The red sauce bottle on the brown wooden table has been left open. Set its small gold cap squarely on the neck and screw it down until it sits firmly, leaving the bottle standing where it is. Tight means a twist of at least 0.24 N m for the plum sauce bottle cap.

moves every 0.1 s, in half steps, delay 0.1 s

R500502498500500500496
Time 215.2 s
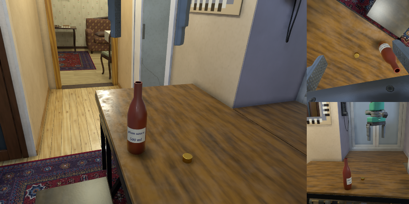C524 R497513345500600500409500541110e459428301

R503506505503496497500
R511514514510490489493
R518522523516482482500
R523530527519478477496
R528532532519474475500
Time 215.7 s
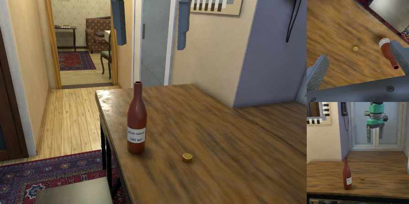C524 R500516348508599508406505533099e458429300

R529536536517472475496
R532540540517472475500
R532544540514472474497
R534552541512470474500
R538554547509468475496
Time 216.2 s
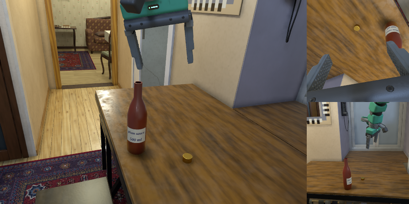C524 R508527358525594525403523510092e459434300

R540562548505466476500
R539570550501464477496
R539580550495464481500
R541584550492464485497
R539590552487464489500
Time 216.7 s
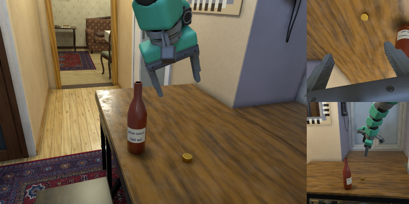C524 R518545371532589533410539480081e468447309

R541590550484466493496
R533594546481468498500
R533590537478472503500
R529582534477474507496
R525576527478478509500
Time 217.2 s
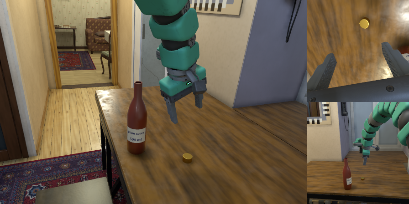C524 R527568383522594525420532449073e480470325

R523570521478482509497e517576574
R516562517478486511500e524572568
R514558515478486513500e530576557
R510550514483488514496e530580542
R509544510485492514500e532580530
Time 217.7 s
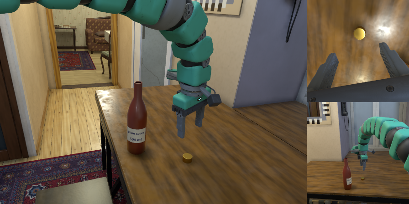C524 R532584388507599507426510433066e486492344

R504536507488494511500e525572519
R500522502493496506500
R500508500499498502500
hold
hold
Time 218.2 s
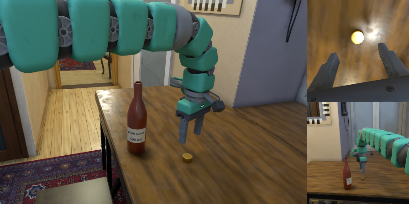C524 R533590389499600499429499430066e491508349

R500524500502500500496
R501548498502500500492
R501564496
R499564496500500498496
R500562498
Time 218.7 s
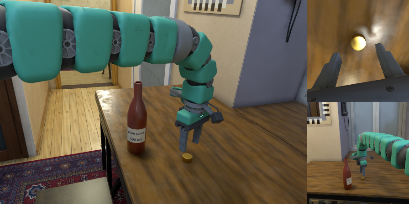C524 R533600389500600500429500430054e492513349

R500556500500500500496
R500542500
R500528500
R500516498
hold
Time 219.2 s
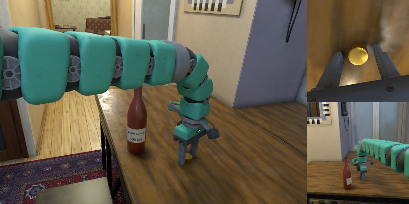C524 R533612389500600500429499430050e493524350

hold
hold
R500500498500500500460
R500500498500500500460
R500500500500500500460
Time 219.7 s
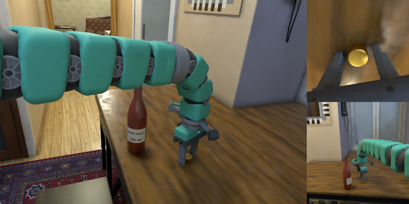C524 R533612389500600500429500430033e493524350

R500500500502500500490
R500502498502500500490
R500500498500500500490
hold
hold
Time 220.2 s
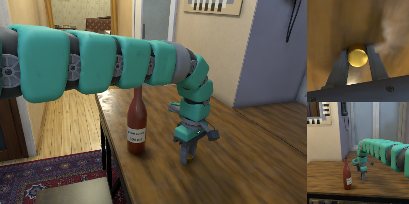C524 R533612389500600500429500430031e493524350

hold
hold
hold
R498472499503494495500
R498440499506488492500
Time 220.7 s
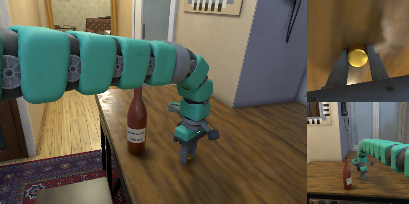C524 R533612389500600500429500430031e493524350

R492410500510482491500
R492406500508478490500
R488398501508476490500
R484396502508474490500
R480394503506472490500
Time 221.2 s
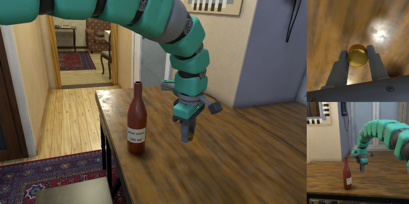C524 R531588390510599510444514418031e489497345

R475398506504470491500
R469400507502468491500
R465400506500466492500
R459404508498464492500
R455412509499464494500
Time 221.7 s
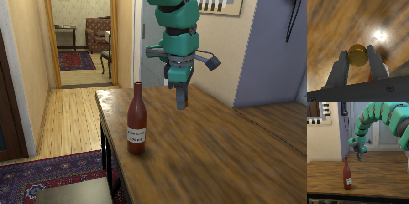C524 R524561391515597517472521406031e479472339

R451422510495464495500
R449426510493464496500
R445438513493462497500
R443448511492462500500
R443458509490464502500
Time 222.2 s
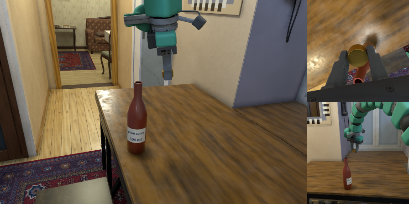C524 R510542394514597518505518402031e468457336

R441468512488464503500
R441484512485466506500
R441494512483466506500
R445510511483468508500
R447520510483470508500
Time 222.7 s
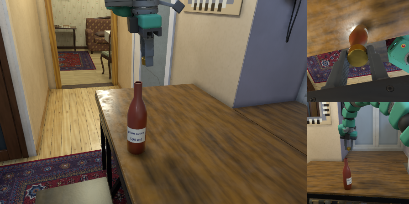C524 R496536397507599510535507407031e461453340

R456530506484476510500
R469532507487484507500
R484522502493492506500
R492510500
hold
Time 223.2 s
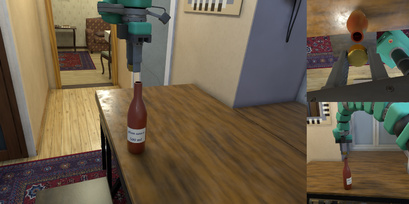C524 R487542398500600500549500413031e459459348

hold
R514512505
R525524509
R522532507
R507530503
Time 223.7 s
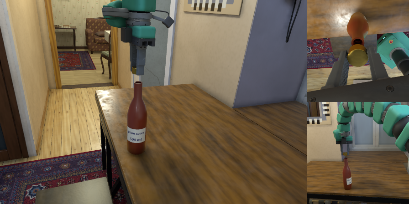C524 R491545400499600500549500413031e461462349

R500526498
R498524499
R498522499
R498520499
R500518498
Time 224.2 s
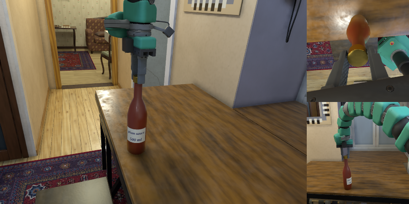C524 R491551400500600500549500413031e462466350

R500516498
R500514498
R500514498
hold
hold
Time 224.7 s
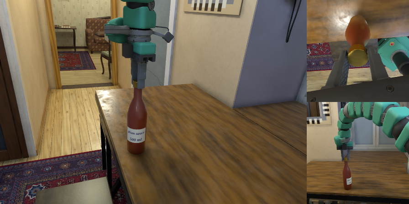C524 R491554400500600500549500413031e462467351

hold
R500506500500544500500
R500506500500590500500
R500506500500612500500
R500506500500614500500
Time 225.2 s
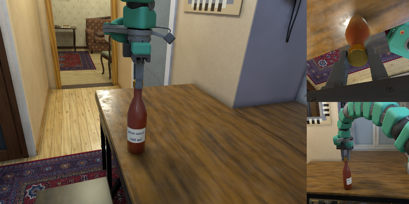C524 R491554400500600500510500401031e462467351

R500506500500614500500
R500506500502614500500
R500506500502616500500
R500506500500614500500
R500506500500612500500
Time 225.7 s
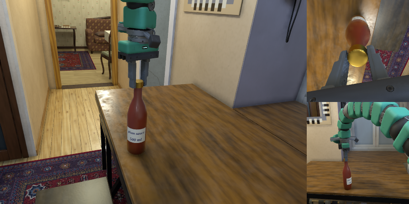C524 R491554400500600500420500440031e462468351

R500506498500614500500
R500508498500616500500
R500510498500616500500
R500510498500614500500
R500512498500614500500
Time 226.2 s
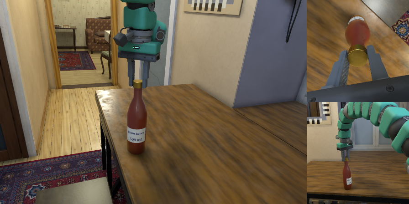C524 R491554400500600500408500538031e462468351

R498514499500614500500
R498516499500612500500
R500518498498612500500
R500520500498614500500
R498520499500614502500
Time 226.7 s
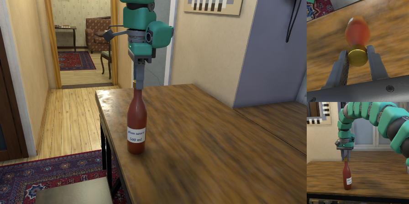C524 R491554400500600500484500599031e461468351

R498522499500610502500
R498526500498586500500
R498528500498558500500
R498528499500544502500
R498528499500542502500
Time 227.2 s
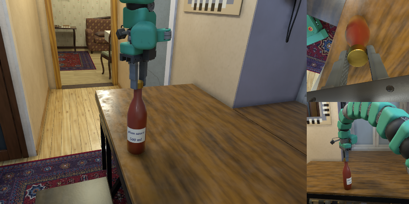C524 R491555400500600500557499582031e461469351

R498528500498542500500
R498528500498540500500
R498528500500542502500
R498528500500542502500
R498526499499542502500
